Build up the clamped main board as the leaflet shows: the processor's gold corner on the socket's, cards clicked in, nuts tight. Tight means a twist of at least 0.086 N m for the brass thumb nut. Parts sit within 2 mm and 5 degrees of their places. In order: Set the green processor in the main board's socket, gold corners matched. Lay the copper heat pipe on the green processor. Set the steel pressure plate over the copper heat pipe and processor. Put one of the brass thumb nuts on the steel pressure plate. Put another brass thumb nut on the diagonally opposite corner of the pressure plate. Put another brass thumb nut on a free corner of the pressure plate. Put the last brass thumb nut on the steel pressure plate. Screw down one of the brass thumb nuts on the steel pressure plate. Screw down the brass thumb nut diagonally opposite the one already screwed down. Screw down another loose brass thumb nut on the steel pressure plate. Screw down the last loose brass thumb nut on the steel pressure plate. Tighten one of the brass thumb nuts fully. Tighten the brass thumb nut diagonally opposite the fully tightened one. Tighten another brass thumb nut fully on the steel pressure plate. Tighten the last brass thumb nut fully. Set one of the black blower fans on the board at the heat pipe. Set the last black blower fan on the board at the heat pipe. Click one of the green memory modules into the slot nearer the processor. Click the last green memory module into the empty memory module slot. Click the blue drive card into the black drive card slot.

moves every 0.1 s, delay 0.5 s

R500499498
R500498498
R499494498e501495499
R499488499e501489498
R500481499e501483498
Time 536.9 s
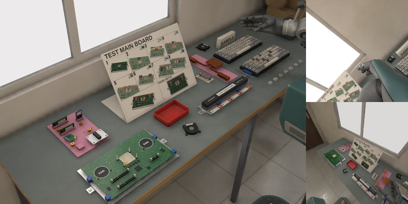C538 R598669598403507475476509597096t515488623i521606624m504606625r487607622l472604602e695734587

R500477498e501479500
R500473498e500474503
R499475498e500476502
R499477498e501479500
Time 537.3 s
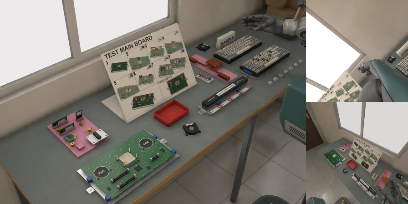C538 R598667598403507475476510597096t515488623i521606624m504606625r487607622l472604602e695733587

R500479498e501480498
R500478498e501480499
R500478498e501479500
R499479499e501480499
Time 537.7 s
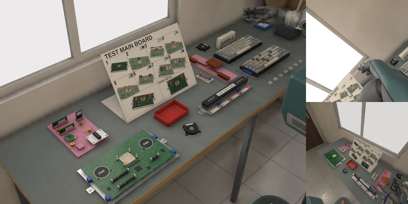C538 R598657598403507475476510597096t515488623i521606624m504606625r487607622l472604602e695724588

R499478499e501480499
R500479498e501481497
R500478498e501480498
R500478498e501480498
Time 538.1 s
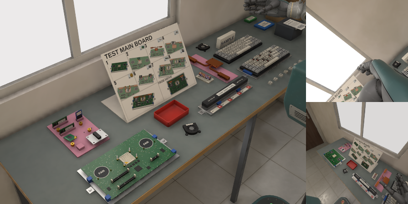C538 R598648598403507475476510597096t515488623i521606624m504606625r487607622l472604602e695715589

R499478498e501479499
R499479498e502480498
R500478498e502479499
R500478498e501480499
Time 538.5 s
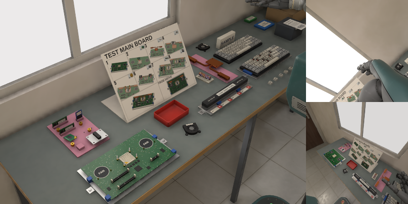C538 R598639598403507475476510597096t515488623i521606624m504606625r487607622l472604602e695706589

R500480498e501482497
R499485498e503486494
R499492498e503492495
Re502498497
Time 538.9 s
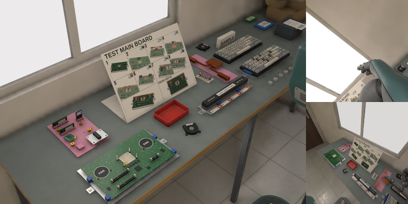C538 R598630598403507475476510597096t515488623i521606624m504606625r487607622l472604602e695697588

R500499499
hold
hold
hold
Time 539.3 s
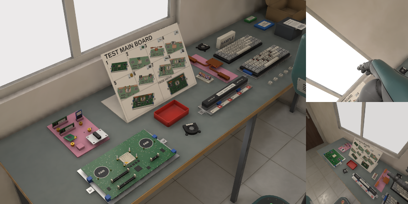C538 R598623598403507475476509597096t515488623i521606624m504606625r487607622l472604602e695689588

B501501502
B503504509
B507510519
B511516531
B515521541
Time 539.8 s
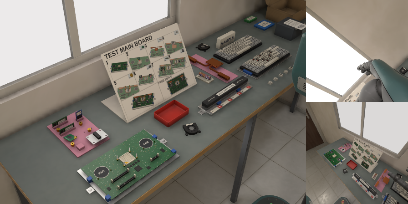C538 R598623598403507475476510597096t515488623i521606624m504606625r487607622l472604602e696688587

B518526551
B520530560
B522534567
B524537573
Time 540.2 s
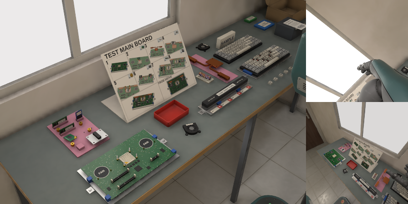C538 R594623597404507473473509596096t515488623i521606624m504606625r487607622l472604602e691688588

B525540577
B526542580
B527543582
B527542582
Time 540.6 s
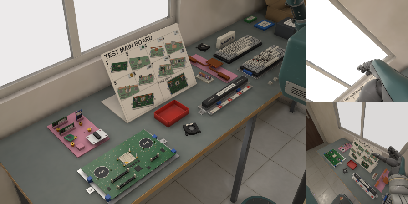C538 R566623587409507459460510591096t515488623i521606624m504606625r487607622l472604602e663688592

B526541581
B525540578
R502499498 B524538573
B522535567
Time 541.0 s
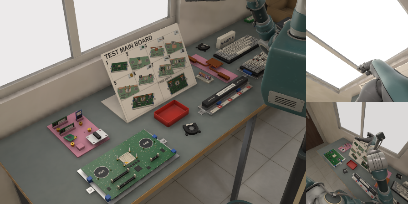C538 R526623564420507440441510580096t515488623i521606624m504606625r487607622l472604602e620688591

B520531560
B518526552
B515521543
B511516533
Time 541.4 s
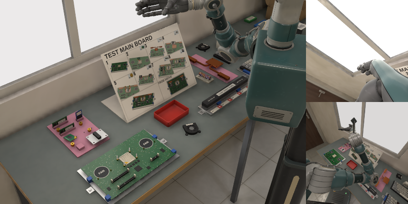C538 R491623530436507423424510564096t515488623i521606624m504606625r487607622l472604602e576688578

B507510522
B504505510
hold
hold
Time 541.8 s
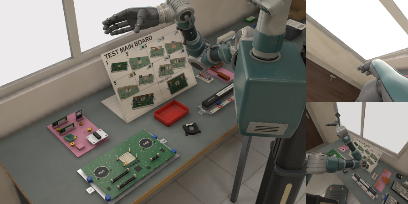C538 R470623499451507413414509549096t515488623i521606624m504606625r487607622l472604602e545688562

hold
hold
hold
Rm500497500
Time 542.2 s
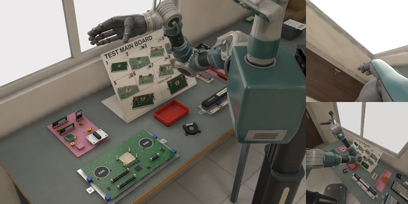C538 R463623486458507410410510543096t515488623i521606624m504606625r487607622l472604602e534688554

Ri498500500m500480498r500487501l500497502
Ri496500500m500453483r500460494l502476507
Ri495500500m502444459r502439468l506444494
Rm503461454r503450451l507439465
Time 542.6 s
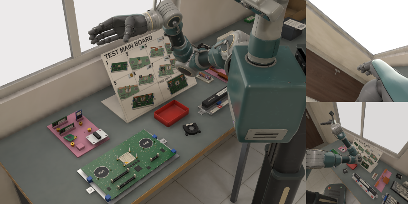C538 R463623487457507410410510543096t515488623i521606624m504606625r487607622l472604602e534688555

Ri498500500m502485468r502476457l504463454
Rr501495478l501491465
Rm500500496l500500488
Rr500500495l501501495
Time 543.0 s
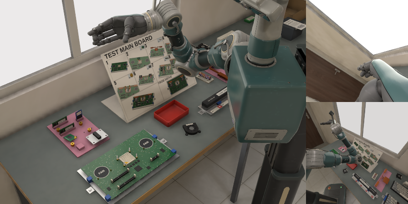C538 R463623486457507410410510543091t515488623i519606624m504582622r487589622l472597606e534688554

Rr500501496
R501500496499499500500r500500498
R502500493498497499500r500500499
R502500489497494497500r500500499e500499501
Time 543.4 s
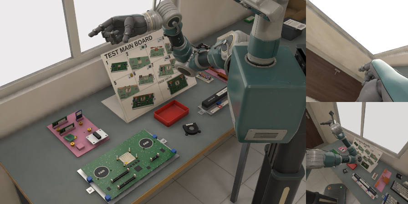C538 R463623486457507410410510543071t515488623i516605624m506544576r490540572l478538565e534688554

R502499486495492496500e499497502
R502499484493490495500e498498501
R503499481492488494500e497499500
R504498479490487493500e497498500
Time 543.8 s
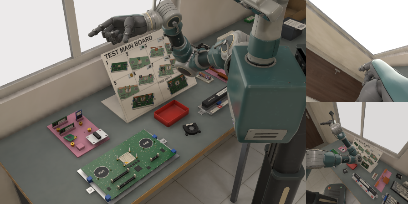C538 R463623486458506410410510543072t515488623i515606624m506544574r490540567l479539560e534688554

R505497477488485492500e497497500
R506495477487484490500e495497499
R506493477485483489500e494497499
R505492478483482487500e494496499
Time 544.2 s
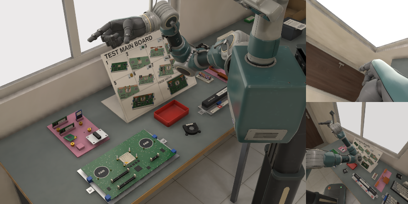C538 R464623481468502405407517532072t515488623i515606624m506544574r490540566l479539560e532687554

R504490480481482485500e494495500
R502487482480483482500e492495499
R500485485479483480500e491495499
R496484488477483478500e492494499
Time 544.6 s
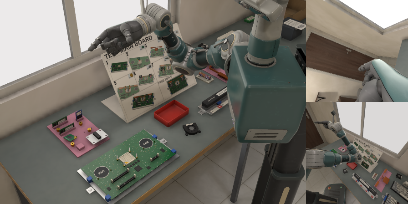C538 R466621472488489401406532508072t515488623i515606624m506544574r490540566l479539560e530686554

R490484492476484476500e492494499
R483485496475486473500e491494498
R476487499475487471500e491494498
R469490502475489469500e491493498
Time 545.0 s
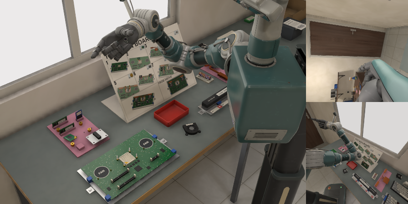C538 R468616464507463407417549474072t515488623i515606624m506544574r490540566l479539560e527684553

R462494504475491467500e491492498
R455501506475493464500e491492498
R449510508476495462500e491491498
R444519510477497461500e491491499
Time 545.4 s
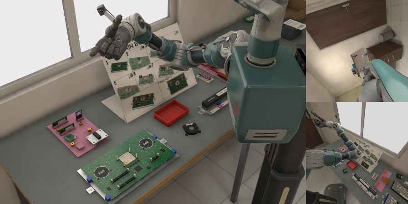C538 R464609461508431428446558439072t515488623i515606624m506544574r490540566l479539560e522681553

R442528511478499460500e491490499
R442537512479501459500e492490499
R445547512481503458500e492489499
R449555513482504458500e492490499
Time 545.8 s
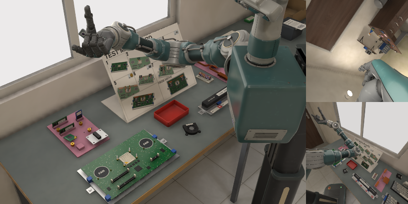C538 R446606464477413456483548414072t515488623i515606624m506544574r490540566l479539560e518677552

R454562515483506459500
R461566516485507459500
R469569516486508459500e493487500
R477570518487509461500e494489499
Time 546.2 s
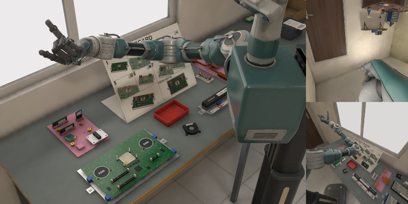C538 R420618470431430481505521402072t515488623i515606624m506544574r490540566l479539560e514673551

R486571517488509462500e494490499
R493566518489510463500e494487500
R501563518490510465500
R506558517491510467500
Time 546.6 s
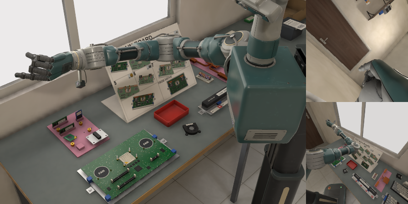C538 R398645477402480500502494400072t515488623i515606624m506544574r490540566l479539560e511669551

R511553517492510469500e496489500
R514545515492510471500e495489499
R516539514492510473500e495490499
R517533512493509476500e496492499
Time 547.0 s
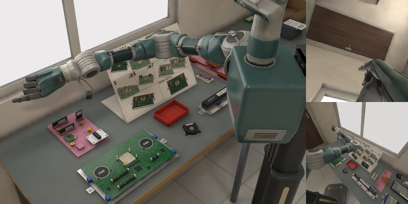C538 R391677486407535512480481404072t515488623i515606624m506544574r490540566l479539560e509665550

R518528511494508478500e497493499
R517523510494507481500e498495499
R516518508495507483500e497495498
R515515506496506485500e497496498
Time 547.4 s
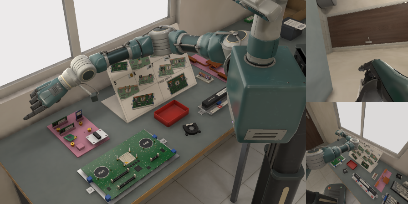C538 R395701494434573517458484411072t515488623i515606624m506544574r490540566l479539560e507661550

R513511505496505488500e496497498
R510508504497504491500e498497499
R508505503498504493500e499499499
R507503501498502494500e498499498
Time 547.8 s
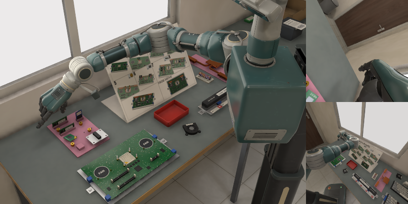C538 R403714500463592516444491418072t515488623i515606624m506544574r490540566l479539560e506658550

R504501500499501497500
hold
hold
hold
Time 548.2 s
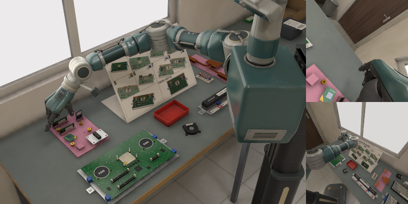C538 R408720503481597512436498423072t515488623i515606624m506544574r490540566l479539560e505656550

hold
R502499499
R503498499
hold
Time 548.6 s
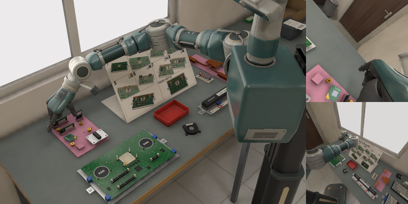C538 R410721503487598511434500425072t515488623i515606624m506544574r490540566l479539560e505655550

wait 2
Rt500503501i500498501
Rt500508502i500492502
Rt500511501i500488501
Rt500512500i500489500
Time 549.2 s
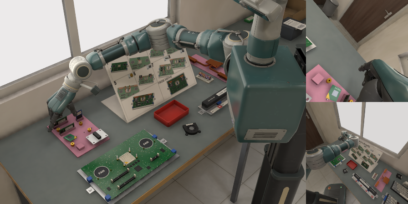C538 R411721503487598511434500425072t515488623i515606624m506544574r490540566l479539560e505655550

Rt500509498i500493498
Rt500509493i500492490
Rt500512486i500488483
Rt500511484i500491484
Rt500511497i500493498m500500499r500500499l500500499
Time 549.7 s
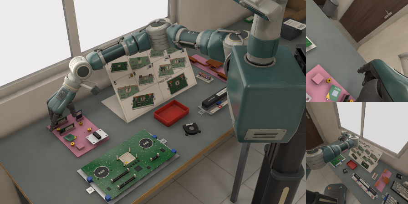C538 R410721503487598511434500425060t515495625i515597626m506544574r490540566l479539560e505655550

Rt500500497i500500498m500499500l500500499
Rt500505498i501494497m500500499
Rt501515493i503485491m500500497r500500497l500501498
Rt500498498i500502499m500500501r500500501l500500501
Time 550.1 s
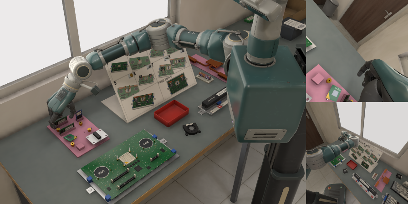C538 R411721503487598511434500425038t516510618i516582616m506544574r490540566l479539560e505655550

Rt500494499m500500501r500500501
Rm500500502
hold
hold
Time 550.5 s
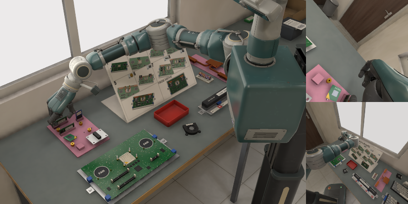C538 R411721503487598511434500425027t516517610i516576609m506543574r490540566l479539559e505655550

R504502501497497502500
R507505503495494504500
R509513506493492506500
R508520505493492507500
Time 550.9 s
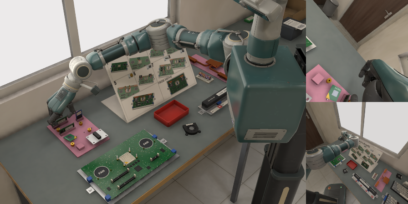C538 R411721503487598511434500425028t516517607i516577608m506543574r490540566l479539560e505655550

R505528503
R502530501
R501531499
R501530499
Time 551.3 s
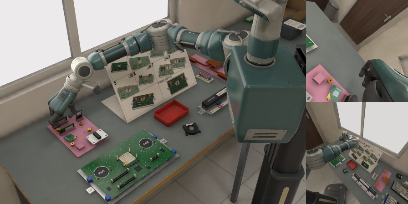C538 R412722504484598507438496422029t516516607i516578608m506543574r490540566l478539560e507657552

R501525499
R501519499
R502512499
R501505499
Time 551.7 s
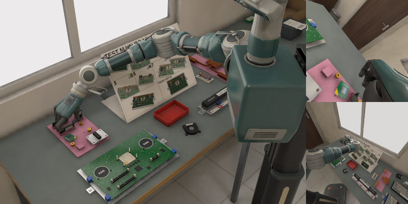C538 R413733505478598500444487418029t516516607i516578608m506543574r490540566l478539560e511666552

hold
R501501499
hold
hold
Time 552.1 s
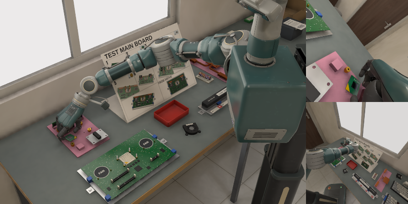C538 R413744505478598500444487418029t516516607i516578608m506543574r490540566l478539560e510672548

hold
hold
hold
R502501498501500500500t501506499i501495500e498498500
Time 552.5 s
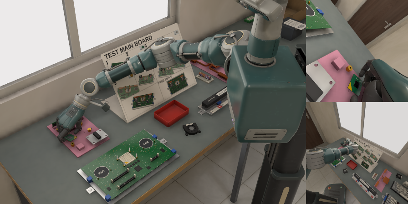C538 R413745505478598500444487418029t516516607i516578608m506543574r490540566l478539560e510673547

R502502498502500499500e497496499
Ri500495500
Rt501504500i500495500
R502500498i501495500
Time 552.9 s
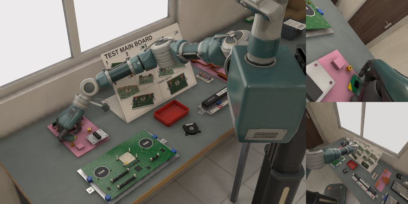C538 R413745505478598500444487418029t516516607i516578608m506543574r490540566l478539560e510673547

Ri500501500
Rt500499500i500499499m500500499l500500499
Rt500501499i500496498m500500497r500500497l501500497
R502500499t500501500
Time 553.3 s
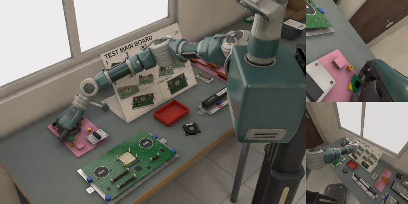C538 R413745505479598502444489418023t516520606i517573608m506543574r490540566l478539560e509671547

Rt501502500i501495499m500500497r500500497l501501497
Rt501503500m500500497r500500497l500500498
Ri501495499m500500497r500500497l500500498
R502499499t501505499i501493498m500500497r500500497l500500498
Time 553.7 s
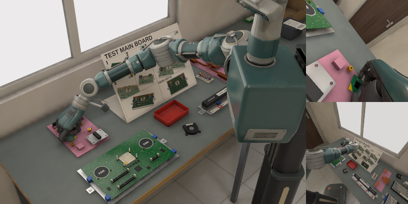C538 R413745505479598502444489418021t516522606i517572608m506544574r490540566l478539560e509671547

R502497499m500500497r500500497l501501498
R502493499m500500497l501501498
R501487499m500500497r500501498l500501498
R501481499m500500497
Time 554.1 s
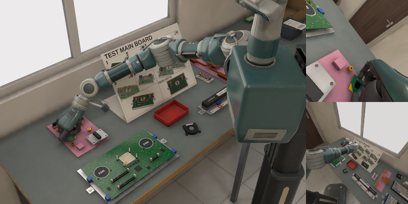C538 R413745505479598502444489418020t516522606i517570607m506544570r490540562l479540556e509671547

R501477499m500501498l500501498
R501479499t500504498i501496499m500501498r500501499
R501484499t500502498i500498500m500501500
R500490499m500500502r499502500l500500501
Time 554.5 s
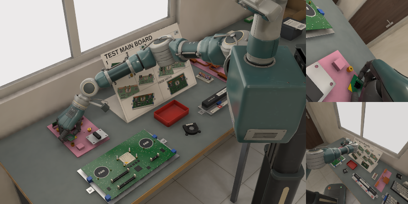C538 R413745505479598502444489418019t516522607i517570607m506544566r490540559l479540553e509671548

Rr499501501l500499502
Rt500501499m500499502r500500502
Rm500500502
R502499498
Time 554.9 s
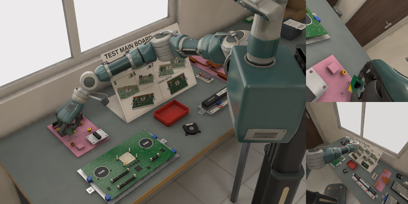C538 R414737505479598502444489418019t517522607i517569607m506544563r490541557l479541551e510667551

R507497496
R513493493501502500500
R523490488500506501500e511484516
R532489484499510502500e516483520
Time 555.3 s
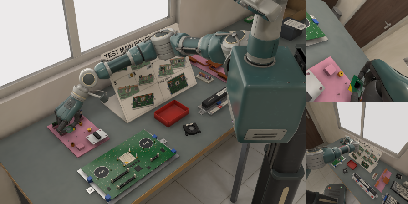C538 R413734505479598501444489418020t517522607i517570608m506544565r490542558l478541553e510666551

R537490482499512502500e522492520
R535492482497514502500t499502499i500496499e523505515
R532494483496516503500i501495499m500500499r500501499e526517511
R530495485495517504500t499503498m500500498l500501499e527525507
